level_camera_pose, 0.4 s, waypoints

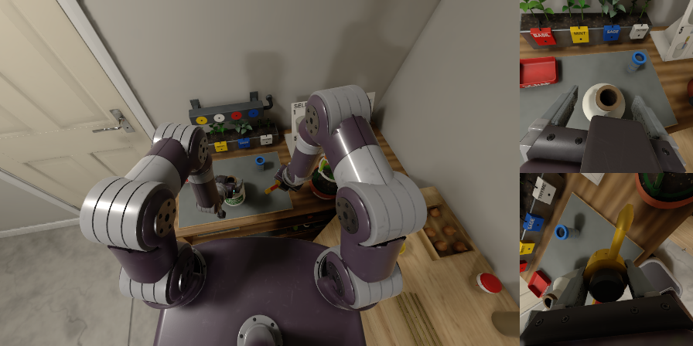R 94 739 403, -10 93 35, 83 27 -49, 62. L -128 762 421, 12 68 72, 99 0 -16, 94. Base. Camera 950, 0 86 51, 100 0 0
R524685351490593535583527451062 L468691355512568572599500484094 B500500500

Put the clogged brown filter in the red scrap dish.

R523685351491593535583527451051 L469684355507590542599500484094
